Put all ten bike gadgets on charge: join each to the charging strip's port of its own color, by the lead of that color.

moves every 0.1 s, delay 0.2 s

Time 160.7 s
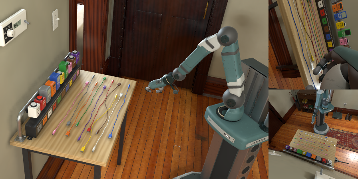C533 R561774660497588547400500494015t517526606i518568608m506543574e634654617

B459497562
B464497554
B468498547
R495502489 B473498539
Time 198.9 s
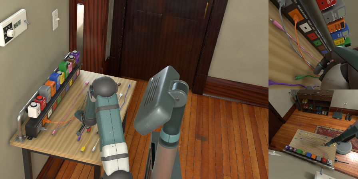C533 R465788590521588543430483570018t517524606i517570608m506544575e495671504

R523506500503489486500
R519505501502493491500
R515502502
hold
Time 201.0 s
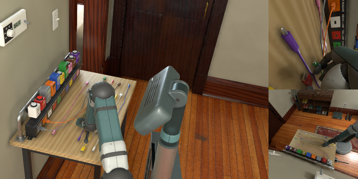C533 R468803600535577554416500554018t517524606i517569607m506544575e492684516

hold
Rt501505500i501496501
hold
Rt500502499i500499500
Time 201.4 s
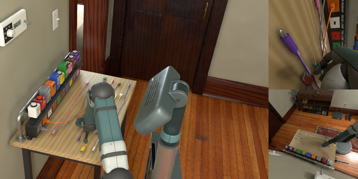C533 R467803600534577554416499554017t517524606i517569607m506544575e492685516

Rt500508497i501492497m500499497
Rt501514494i503486493m500500497
R513506501499499499500t502516493i503484492m500500497
R513505501t502511496i502489496m500500497
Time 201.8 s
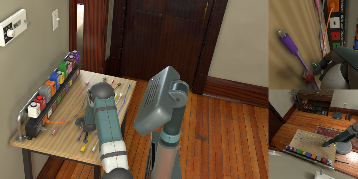C533 R467803600534577554416499554010t517530605i518566607m506544574e492685516

R513501502t501506498i501493498m500500497
R514499502t501502500i500496500m500500497
R515499501t500498500i500499500m500500497
R517500500500500501500t500496501i500501500m500500497
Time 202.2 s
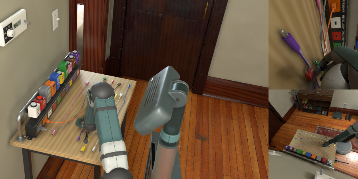C533 R468803600534577554416500554003t517535605i518562606m506544569e492685516

R517501500500501501500t500499501i500498500m500500497
R516502501t500501501i500499501m500500499
R514503502m500500502
R512505502m500500503
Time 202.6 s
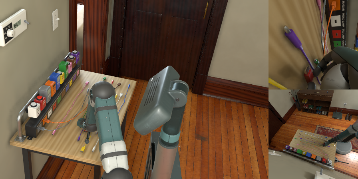C533 R470803599535577554416500555006t517532606i518562607m506544566e493684515

Rm500500504
R510503502
Rt501500500m500500503
hold
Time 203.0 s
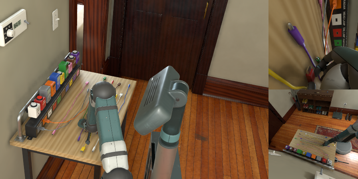C533 R471804599535577554417500555005t517533606i518562608m506544568e494684516

hold
Rm500500501
Rt501499501i500499500m500500502
Ri500500501m500500502
Ri500500501m500500502
R510502502498500502500i500500499
R510501502496502503500t501499501
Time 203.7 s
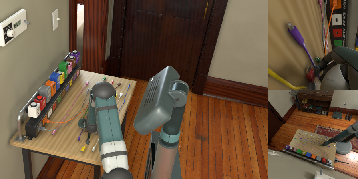C533 R471804599536577554417500555005t517533606i518562608m507543573e494684516

R510501503492506507500
R510501503489510510500t502499501i500499500
R510501502486515514500t502499501
R510501502485519516500
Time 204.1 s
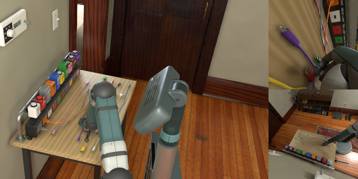C533 R471804599534582545421500561006t517532606i518563607m507543574e494684516

R511502502486522518500i500499500
R511502502487523518500
R511502502489524518500t502500501
R511502502491525519500t503500501
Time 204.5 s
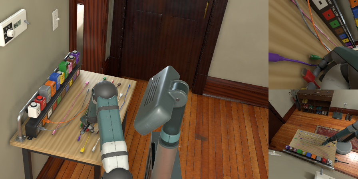C533 R471804598524595518441500581007t517531606i518562608m507543574e495683516

R511503501493526519500i500499500
R511503501495525519500
R511503501497525519500t502500500
R511503501499525520500
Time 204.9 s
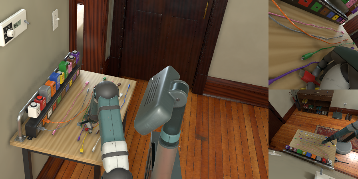C533 R470805597506600501469500595006t518531607i518562608m507543574e497684516

R511503501501525521500
R511503501502525522500
R511503501504523522500
R511503501506522522500t500500501i500499499
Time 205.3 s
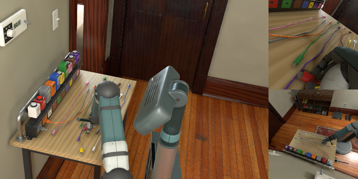C533 R469805597476597502510500599006t519532606i518562608m507543574e498683516

R510503501508518521500
R510503501508514518500
R510503501506509513500
R511503501504506509500t500499501
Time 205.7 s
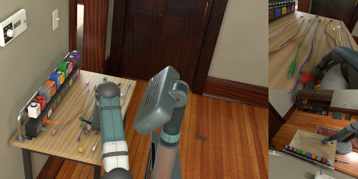C533 R468805598452585520539500592006t518532606i518562608m507543574e498684517

hold
hold
Rt499499501
hold
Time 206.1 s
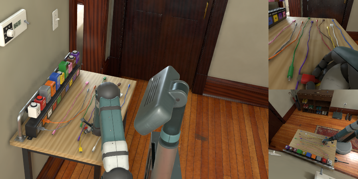C533 R468805598445579528546501589006t518532606i518562608m507543574e498686518

Rt499496502i500502500
Rt499495502
Ri500502500
Rt498495502
hold
Rt498495501
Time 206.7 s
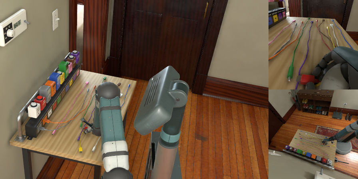C533 R468805598445579528546501589008t518531606i518564608m507543574e498686518

R509502501
R508502502
R507501503501498500500t498496502
R506502504
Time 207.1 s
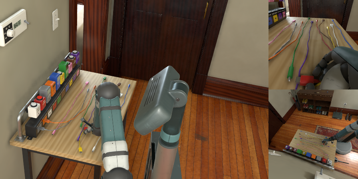C533 R468805598445579528546501589010t518529606i518565608m507543574e498686518

R507504504
R508505503
hold
Rt500498503
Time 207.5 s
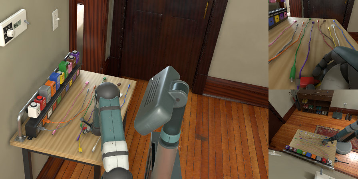C533 R467805598445579528546501589011t516528606i518565608m507543574e497686518

hold
hold
Rt500499501i500498500
Rt501506498i501492497m500500498
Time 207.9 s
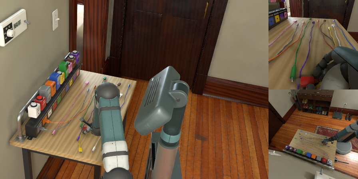C533 R467805598445579528546501589011t517528606i518565608m507543574e497687519

Rt500502500i500497499m499500500
Rt501509498i501493497m500500498
Rt501511497i502491496m500500497
hold
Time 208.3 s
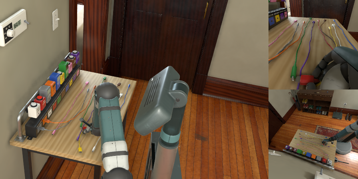C533 R467805598445579527546501589007t518530605i518561606m506543573e497687519

Rt500508498i501492497m500500497
Rt499506498i500494497m500500497
Rt499505499i500495498m500500497
Rt499503499i501496499m500500497
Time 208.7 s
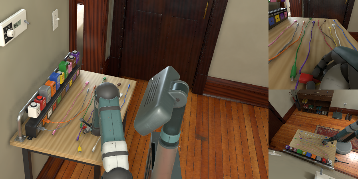C533 R467805598445579528546501589005t519532605i519560607m506543569e497687519

Ri500497499m500500497
Rt499502500m500501499
Rt499501500i500498499m500501501
Ri500499500m500500502
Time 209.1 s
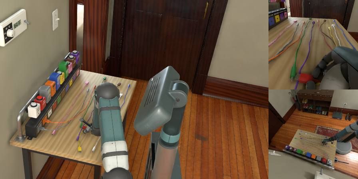C533 R467805598445579528546501589004t519533606i518561607m506544565e497687519

Rt499499500i500501500m500500503
Rt498495501i499505500m500499505
Rt498493501i499508500m500500506
Rt498493502i499508501m500500502
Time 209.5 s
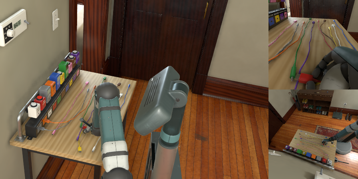C533 R467805598445579528546501589005t519532606i518561607m506544567e497687519

Rt498493502i499506501m500500504
Rt497493502i499504501
Ri499504501m500500504
Rt497494502
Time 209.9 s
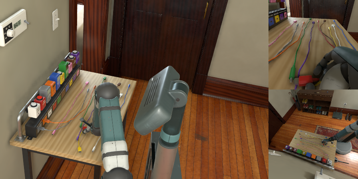C533 R467805599445579528546501589013t519528605i517568607m506543572e497687519

hold
Ri500501501
R509502500t498494502m499501501
R509501501t497494502i500500501
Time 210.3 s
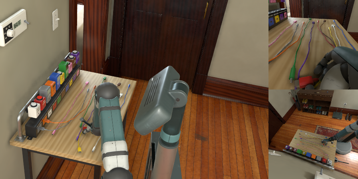C533 R467805599445579528546501589016t518526606i517571608m506543575e497687519

R507499502i500499500m500501500
R505498503500498500500
R504498503i500498499m500500499
R505498503t500499501
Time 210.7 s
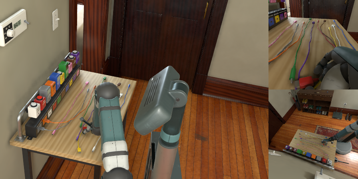C533 R467804599445579527546501589019t516523606i517571609m506544576e497686518

hold
Rt502503499
Rt502504499
hold
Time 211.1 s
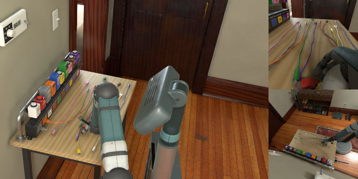C533 R465803599445579527544501590021t515521608i517569608m506544575e497686518

hold
hold
R510501502500497498500t500499500
R509500502499494495500t500503498i501495498m500500498
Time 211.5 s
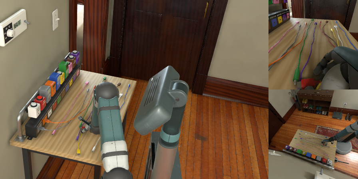C533 R465803599445579527544501590017t517524607i517569608m506544575e497686518

R508500502497490489500t500502500i500498500m500500499
R507500502495485484500t501505499i501495499m500500499
R506500502494482482500t500501501i500500501m500500501
R506500502494481482500t500503499i500496499m501500500
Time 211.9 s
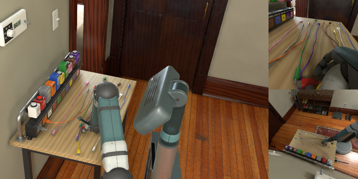C533 R465803599450584522538499593014t517526606i517567607m506544573e496685517

R507501501495485487500t500499501i500502501m500500501
R508502501497489492500t500498500
R509505502498494496500
R509507502t500499500
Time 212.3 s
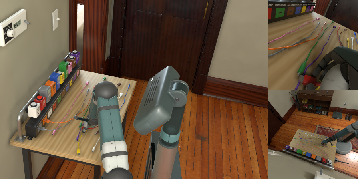C533 R464804598469595506515499599010t517529606i518565607m506544574e496684516

hold
hold
hold
Rt500504501i500495500
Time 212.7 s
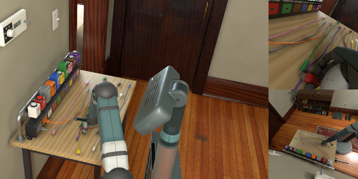C533 R464805598473596503510500600013t517527606i518567608m506544574e495685517

Rt500505499i500494498m500500499
Rt500504501i500496500m501500500
Rt501506498i501494497m500500499
Rt501513495i502488494m500500497
hold
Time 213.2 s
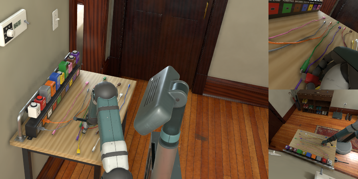C533 R464805598473596503510500600008t517530606i518562607m506543574e495685517

Rt501510496i502490496m500500497
Rt501509496i502491496m500500497
Rt500507497i501493497m500500497
R510502502500501502500t500505498i501494498m500500497
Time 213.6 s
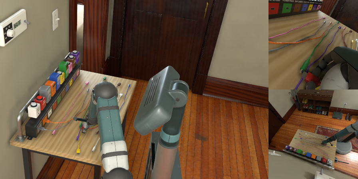C533 R464805598473596503510500600005t518533606i518561607m506544571e495685517

R510501502500503504500t500504499i501496499m500500497
R510501502501506507500t500503499i501497499m500500497
R510502502502510510500t500502499i500497499m500501498
R511502501504513515500i500498499m500501500
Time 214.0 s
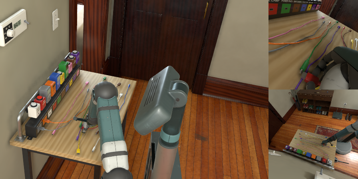C533 R464805598471596504512500599005t518533606i519561607m506544567e495685517

R511503501505516518500t500501500m500500502
R510503501506515518500m500499504
R510503501506512516500i500498500
R510503501505508512500m500500503
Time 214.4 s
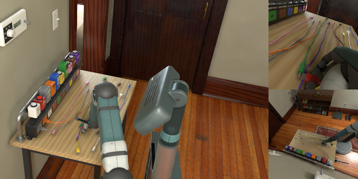C533 R463805599456589514530499595005t518533606i518561608m506544566e496685517

R510503501503505508500m500500503
R510503502
hold
Rm500500501
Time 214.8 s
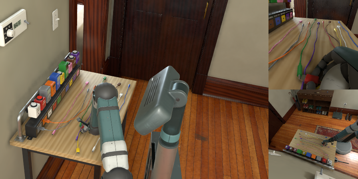C533 R463805599445579526542500591005t518533606i518561608m506543570e495687519

hold
Rm500500502
Rt500504498i500494497m500500501
Rt501508496i502491495m500501498
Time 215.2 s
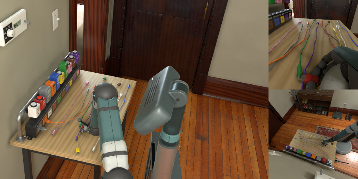C533 R463805599444578527543500590005t518533606i518561608m506543571e495687519

Rt501511495i502489494m500500497
R510502502m500500497
R509497503m500500497
R508490505m500500497
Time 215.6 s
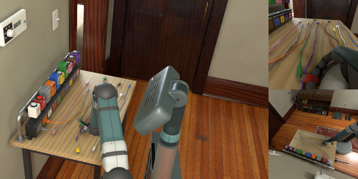C533 R463805599444579527543500590004t518533606i518561608m506544570e495687519

R503480514500499501500m500500497
R498474523500498501500
R490477532500497501500m500501498
R484484537500496501500
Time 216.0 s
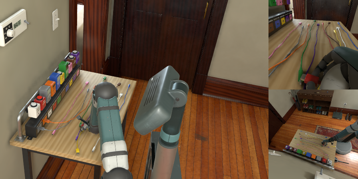C533 R462801601444578527543500590004t518533606i518560608m506543566e496685517

R480492540500496501500
R478499539500496501500m500501499
R478503537500496501500
R478505533500496501500
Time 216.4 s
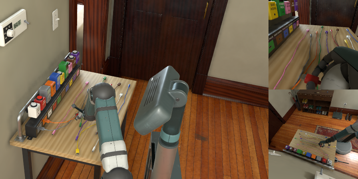C533 R451794614443578524539500592005t518533606i518560608m506544564e492688518

R478506527501496501500
R479507521501496501500
R481507516500496501500
R483506512500496501500
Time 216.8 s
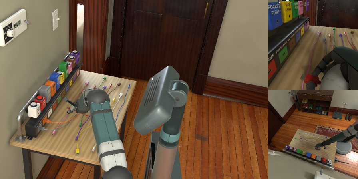C533 R438795626442578522535500594005t518533606i518560608m506545563e487700523

R488505508
R493504506501497501500
R500502504
hold
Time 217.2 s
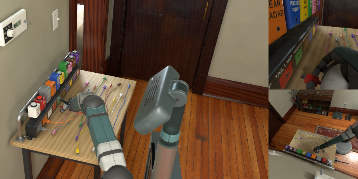C533 R427797630441578519531500595005t518533606i518560608m506545563e483708524

hold
hold
hold
hold
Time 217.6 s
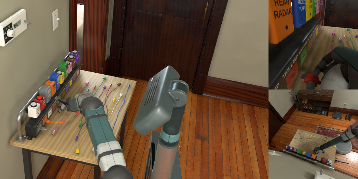C533 R425798631440578519530500595005t518533606i518560608m506545563e482710525

R506500503499498499500
R503499504499496497500
R501499505499494495500
R500499505499494495500
R500500504499496497500
